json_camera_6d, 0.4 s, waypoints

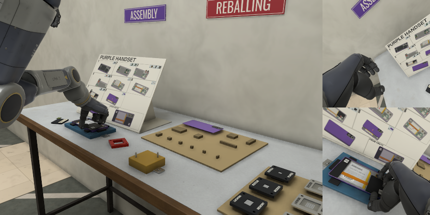R -250 72 948, -16 89 42, 71 -19 68, 24, tips 16 20 106, 16 74 108, 6 45 63, -10 43 56, -22 42 51. L -474 -354 1091, -1 97 25, -62 18 -76, 38, tips 15 -21 125, 21 -74 125, 4 -73 125, -13 -73 121, -28 -76 109. Base. Camera 335, 1 -97 -25
{"right": {"position": [-0.250, 0.072, 0.948], "rotation": [-0.688, -0.406, 0.602, 0.708, -0.191, 0.680], "gripper": 0.024, "thumb": [0.016, 0.020, 0.106], "index": [0.016, 0.074, 0.108], "middle": [0.006, 0.045, 0.063], "ring": [-0.010, 0.043, 0.056], "little": [-0.022, 0.042, 0.051]}, "left": {"position": [-0.474, -0.354, 1.091], "rotation": [0.781, 0.164, -0.603, -0.625, 0.185, -0.759], "gripper": 0.038, "thumb": [0.015, -0.021, 0.125], "index": [0.021, -0.074, 0.125], "middle": [0.004, -0.073, 0.125], "ring": [-0.013, -0.073, 0.121], "little": [-0.028, -0.076, 0.109]}, "base": [0.000, 0.000, 0.000]}

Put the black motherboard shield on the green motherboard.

{"right": {"position": [-0.249, 0.075, 0.949], "rotation": [-0.690, -0.408, 0.598, 0.704, -0.191, 0.683], "gripper": 0.010, "thumb": [0.016, 0.024, 0.106], "index": [0.017, 0.068, 0.106], "middle": [0.006, 0.045, 0.063], "ring": [-0.011, 0.043, 0.055], "little": [-0.021, 0.042, 0.051]}, "left": {"position": [-0.474, -0.354, 1.091], "rotation": [0.781, 0.165, -0.603, -0.625, 0.185, -0.759], "gripper": 0.038, "thumb": [0.016, -0.020, 0.124], "index": [0.021, -0.074, 0.125], "middle": [0.005, -0.073, 0.125], "ring": [-0.013, -0.074, 0.122], "little": [-0.028, -0.076, 0.109]}, "base": [0.000, 0.000, 0.000]}
